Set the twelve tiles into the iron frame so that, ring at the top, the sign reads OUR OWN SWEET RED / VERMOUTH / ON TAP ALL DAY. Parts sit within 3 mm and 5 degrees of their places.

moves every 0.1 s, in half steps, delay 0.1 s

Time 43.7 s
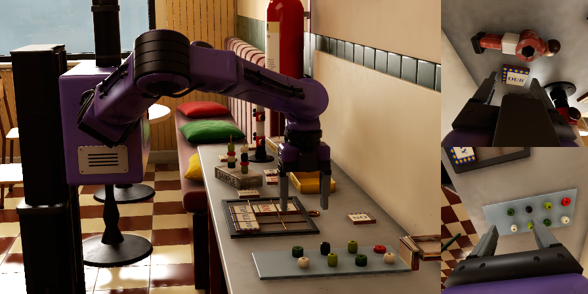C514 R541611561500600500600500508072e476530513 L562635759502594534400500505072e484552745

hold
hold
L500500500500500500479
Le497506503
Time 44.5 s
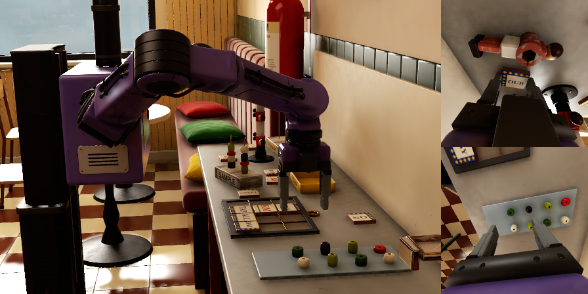C514 R541611561500600500600500508072e476530513 L563636759502594534400500505054e484553745

L500486500
L499472498
L494450482500492500500
L490438460500482500500
L482434421502464501500
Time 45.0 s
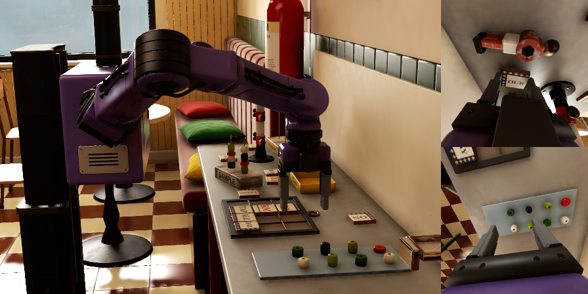C514 R541611561500600500600500508072e476530513 L562632758502594534400500504054e483551745

L475440386499448502500e519454468
L470452357499434502500e531454452
L467464344499428502500e536454441
L464476339499424504500e541456430
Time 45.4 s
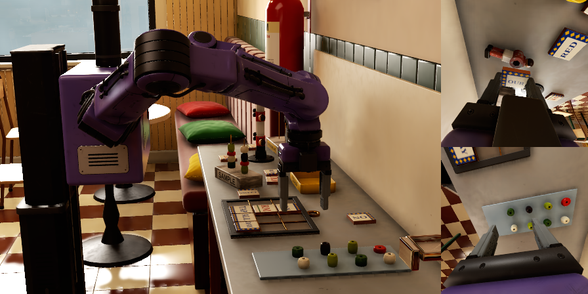C514 R541611561500600500600500508072e476530513 L558621741492594533403500477054e485543741

L463484337497424505500e543462425
L463490335495424505500e538470427
L466496334495424505500e537476425
L466502334496424507500e535484424
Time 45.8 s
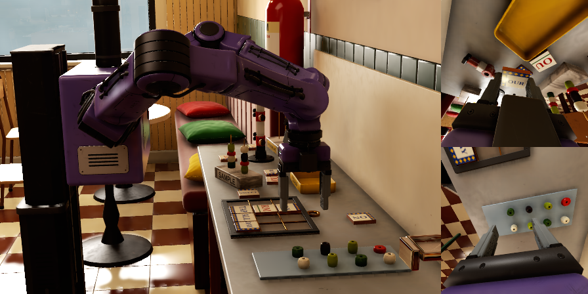C514 R541611561500600500600500508072e476530513 L552618713477594525423498436054e492535728

L466506334496424507500e532488426
L466512332496426507500e529496429
L468516332496426507500e525498430
L469522336496428507500e524506434
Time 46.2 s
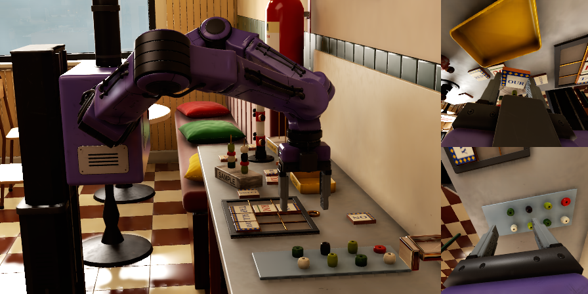C514 R541611561500600500600500508072e476530513 L545619684466593510460495409054e497533715

L471530347496432507500e523512438
L477538376498446508500e520520449
L484544411498462506500
L493542448498478501500
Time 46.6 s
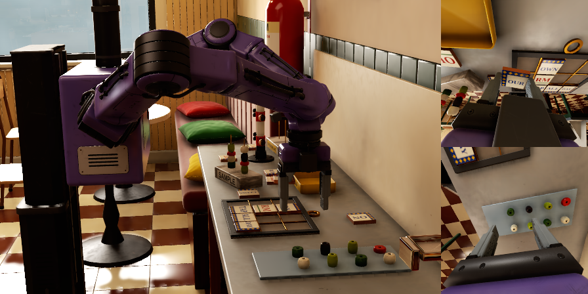C514 R541611561500600500600500508072e476530513 L540624657461592494499493400054e501534704

L496536476498490499500
L498524493
L498514499
hold
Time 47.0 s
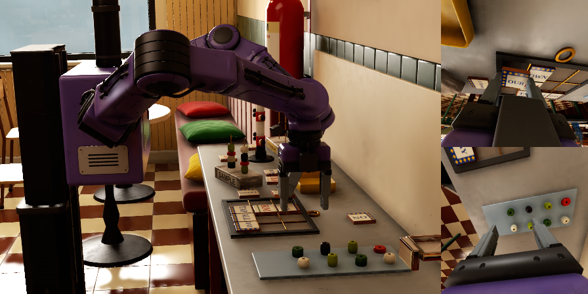C514 R541611561500600500600500508072e476530513 L539630651460591490509493401054e503538701

hold
hold
L502510501
L504518501
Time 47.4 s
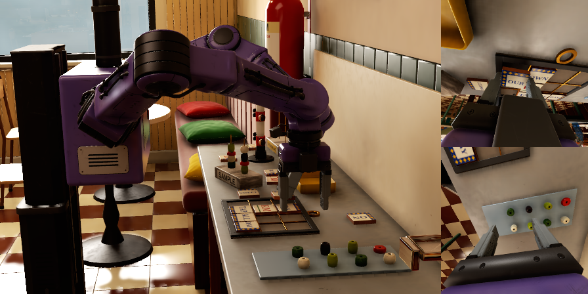C514 R541611561500600500600500508072e476530513 L539631651461591490509493401054e503538701

L504518501
hold
L501502502
L503500505501500498500
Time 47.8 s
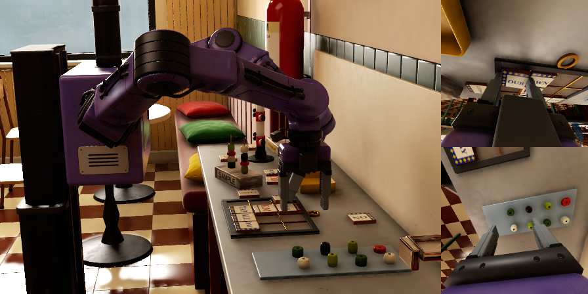C514 R541611561500600500600500508072e476530513 L539634651460591490509493401054e504540700

L501502504500500492500
L499506502499500487500
L499504502499500487500
hold
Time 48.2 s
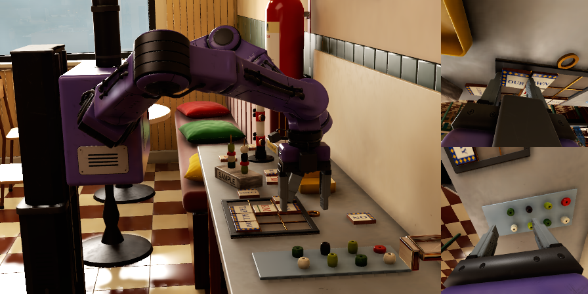C514 R541611561500600500600500508072e476530513 L539634651465593489508492401054e503538701

L499502502
hold
hold
L499502502500500500510
L499502502500500500508
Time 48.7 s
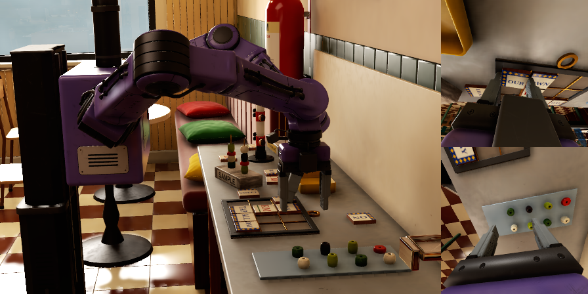C514 R541611561500600500600500508072e476530513 L539634651467594489508492401054e503537701

hold
hold
L500496500504500501500
L499484504514500504500
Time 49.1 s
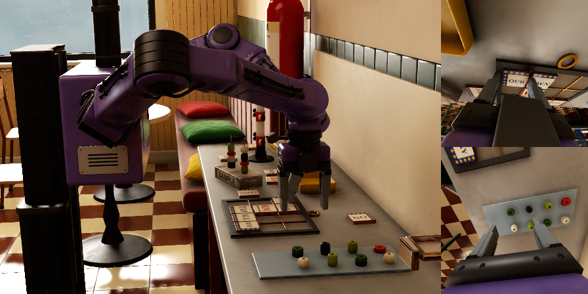C514 R541611561500600500600500508072e476530513 L539634651467594490508492401062e503537701

L499468518516500502510
L497458543512502501500
L495458581e476466550
L495468621502504501500e471474579
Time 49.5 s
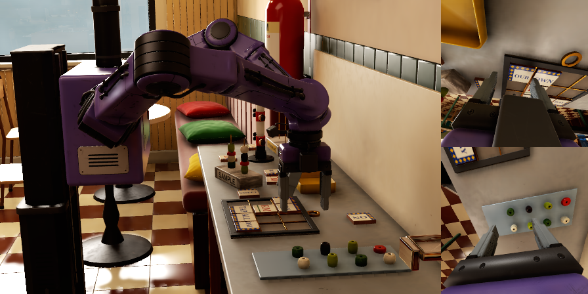C514 R541611561500600500600500508072e476530513 L539629656466594497508500400072e501534700

L493482649499506502500e464482594
L493494664499508502500e462492595
L492504661500508500500e462500589
L491514649502508501500e467510578
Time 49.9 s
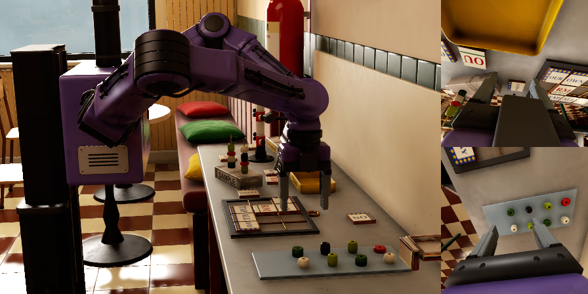C514 R541611561500600500600500508072e476530513 L539626682466594498505499400072e496530715

L494522623502508501500
L496528586
L497526549
L498516522
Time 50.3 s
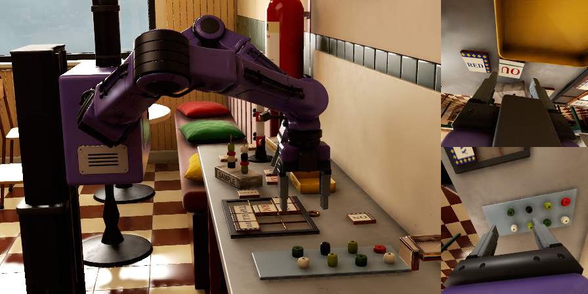C514 R541611561500600500600500508072e476530513 L538630702466594499501500400072e491532727

hold
hold
hold
L500516500
L502528501
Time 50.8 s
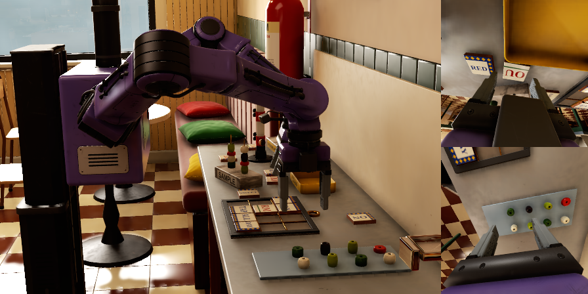C514 R541611561500600500600500508072e476530513 L538631704466594500500500400072e491533728

L500532500
L502522501
hold
hold
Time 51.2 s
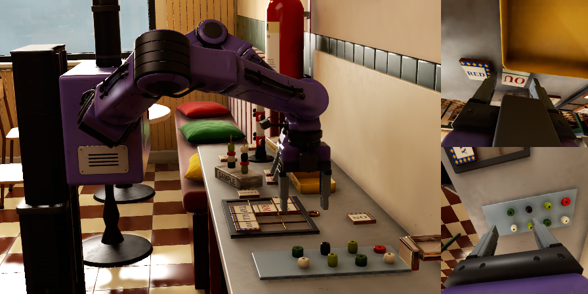C514 R541611561500600500600500508072e476530513 L538635704465594500500500400072e492535727

hold
L500500500500500500479
hold
hold
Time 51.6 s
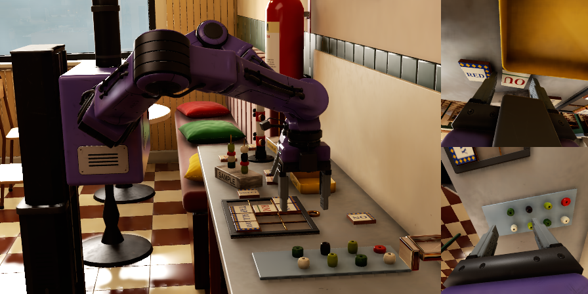C514 R541611561500600500600500508072e476530513 L538636704466594500500500400058e493536727

L498500499500498500495
hold
hold
hold
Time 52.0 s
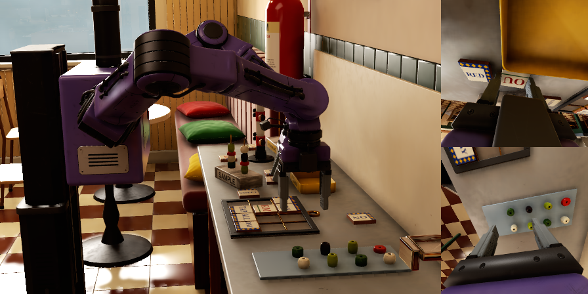C514 R541611561500600500600500508072e476530513 L538636704466594500501500400054e493535727

L500488500
L500472500500504500500
L500452500500514500500
L499438498500528500500e483472502
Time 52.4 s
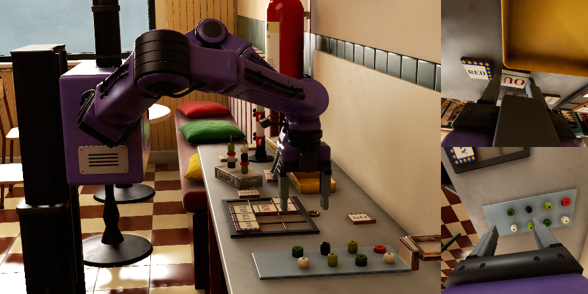C514 R541611561500600500600500508072e476530513 L538633704466594500500500400054e492534727

L496426478500556500500e485468494
L493424455500582500500e491464481
L488442422500602500500e504468464
L486466399501612502500e515478452
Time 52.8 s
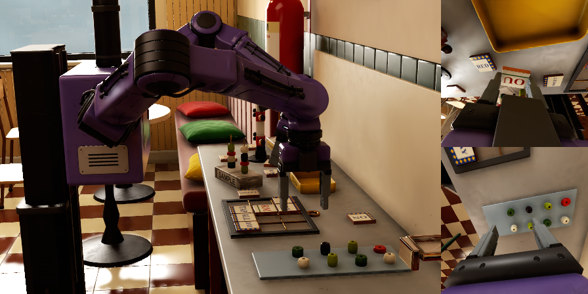C514 R541611561500600500600500508072e476530513 L537621699468594512464500407054e489529726

L483486384501616502500e523490444
L485494380501618502500e529498439
L486498376501618504500e529502439
L486498376501618504500e529508439
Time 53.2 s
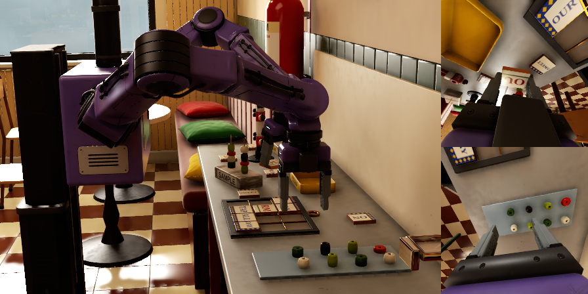C514 R541611561500600500600500508072e476530513 L534618679483593532411500454054e493526717

L487500372500616506500e528514441
L487500370498616506500e526520443
L486500368498616508500e527526447
L486502368498618508500e526534451
